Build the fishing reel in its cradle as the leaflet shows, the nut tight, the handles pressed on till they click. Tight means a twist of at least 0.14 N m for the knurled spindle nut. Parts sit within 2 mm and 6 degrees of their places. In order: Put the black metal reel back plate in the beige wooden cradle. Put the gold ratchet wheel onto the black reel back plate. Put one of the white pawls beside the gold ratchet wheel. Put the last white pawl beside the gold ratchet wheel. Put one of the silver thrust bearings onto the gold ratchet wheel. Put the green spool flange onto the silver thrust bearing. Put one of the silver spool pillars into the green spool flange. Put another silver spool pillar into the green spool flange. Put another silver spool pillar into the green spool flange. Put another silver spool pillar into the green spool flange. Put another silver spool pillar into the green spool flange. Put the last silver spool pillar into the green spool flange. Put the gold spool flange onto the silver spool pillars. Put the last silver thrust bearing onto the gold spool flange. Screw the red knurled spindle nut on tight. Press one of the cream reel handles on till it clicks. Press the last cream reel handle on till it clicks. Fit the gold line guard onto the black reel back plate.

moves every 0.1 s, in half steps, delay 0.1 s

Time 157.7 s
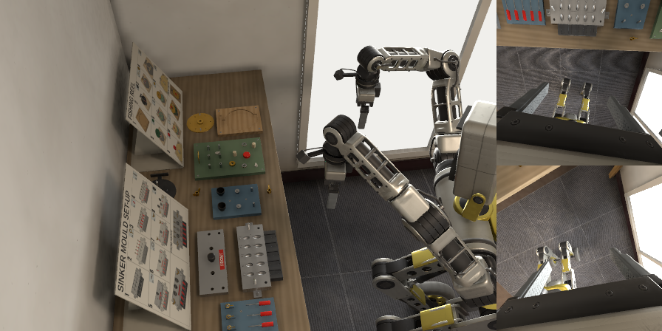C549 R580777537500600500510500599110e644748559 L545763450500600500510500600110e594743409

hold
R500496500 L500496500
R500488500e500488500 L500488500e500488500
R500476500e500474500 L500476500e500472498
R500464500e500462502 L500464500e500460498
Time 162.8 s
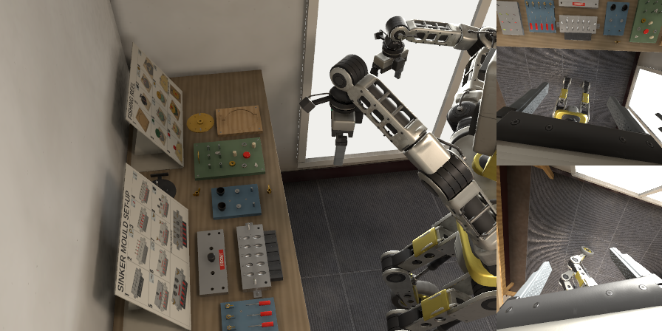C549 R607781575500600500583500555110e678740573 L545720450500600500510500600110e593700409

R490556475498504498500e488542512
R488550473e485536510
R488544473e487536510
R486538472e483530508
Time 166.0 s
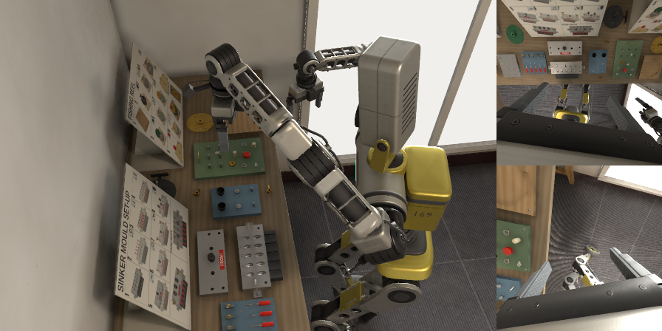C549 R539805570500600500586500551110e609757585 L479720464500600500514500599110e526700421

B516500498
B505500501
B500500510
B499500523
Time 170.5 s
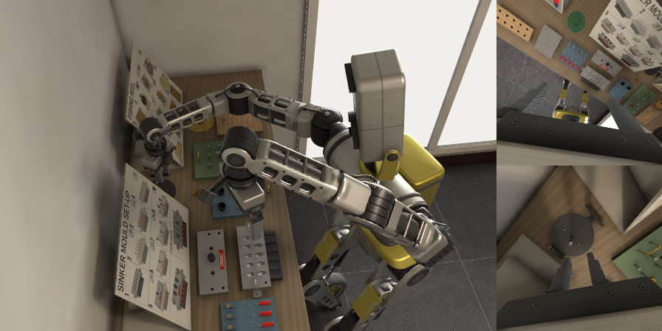C549 R418817509501600500541500591030e482760538 L489720399500600500455500589110e551700391

R480508499
R494504501
hold
hold
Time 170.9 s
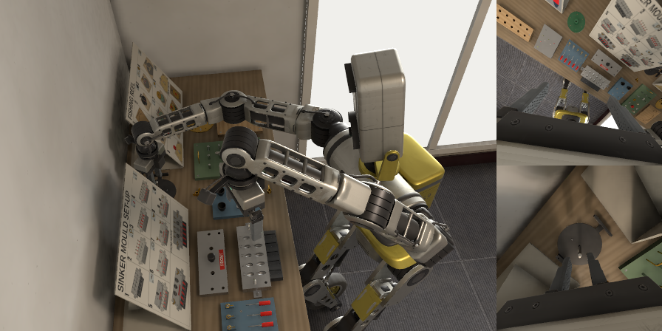C549 R411820509500600500541500591030e479761532 L489720399500600500455500589110e551700391

hold
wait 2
R498504500
R498510502
R498518500
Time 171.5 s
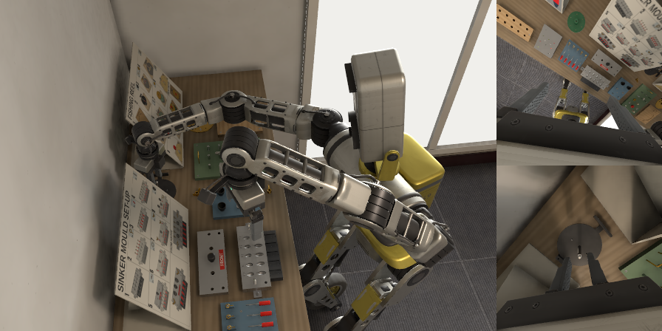C549 R411821509500600500541500591030e479761532 L489720399500600500455500589110e551700391

R500524500
R500530500
R500534500
R500532500
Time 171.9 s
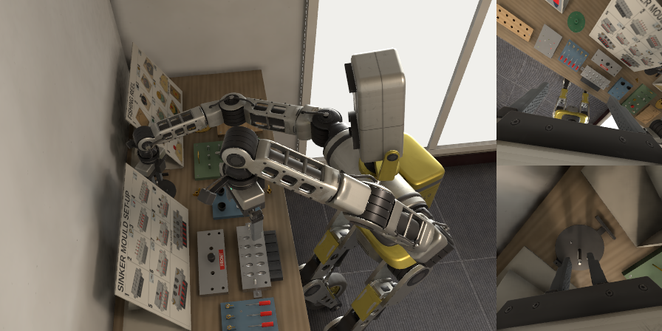C549 R411826509500600500541500591030e479763531 L489720399500600500455500589110e551700391

R500524500
R500514500
R500504500
hold
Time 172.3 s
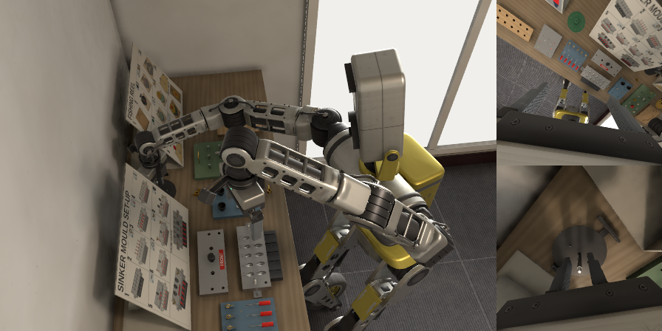C549 R411831509500600500541500591030e479766530 L489720399500600500455500589110e551700391

R500498500500500500470
hold
R500500500
hold
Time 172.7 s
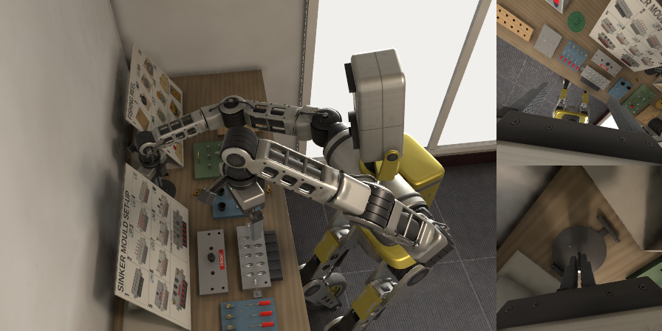C549 R411831509500600500541500591007e479766531 L489720399500600500455500589110e551700391

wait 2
R500484500
R500464500
R500444500
R504438501
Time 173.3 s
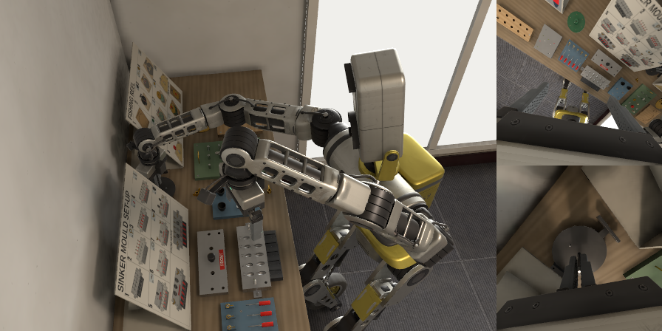C549 R411826509500600500541500591007e479764531 L489720399500600500455500589110e551700391

R529450502
R557470506
R582478511
R596478509
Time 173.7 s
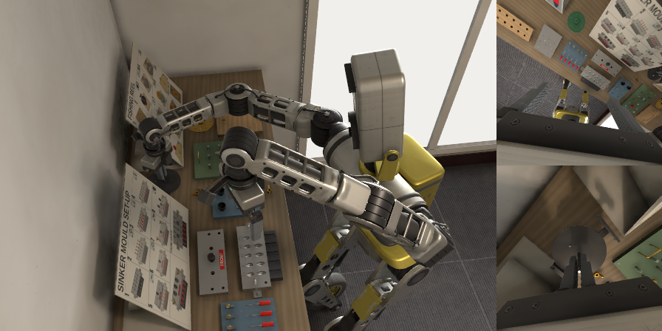C549 R419817510499600500541500591007e483760539 L489720399500600500455500589110e551700391

R602478508
R602478510
R604484509
R604490509
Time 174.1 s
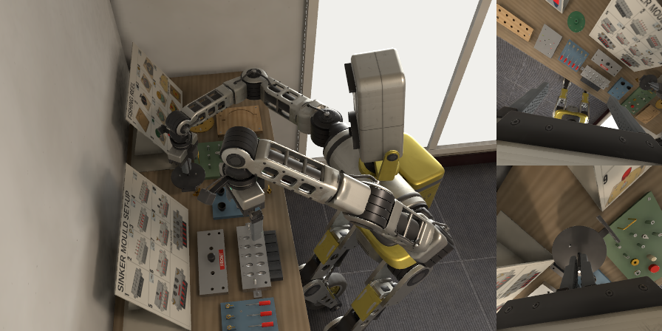C549 R440812512499600500541500591007e495759556 L489720399500600500455500589110e551700391

R600496510
R592502509
R572504506
R547502505500504498500
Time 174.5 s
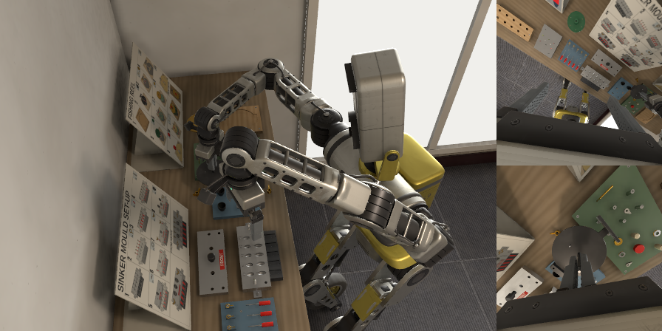C549 R461812514499600500541500591007e509757566 L489720400500600500455500589110e551700391

R525500517500526498500
R513500533500554498500
R509500549500580500500e539500519
R510500559500596500500e547502522
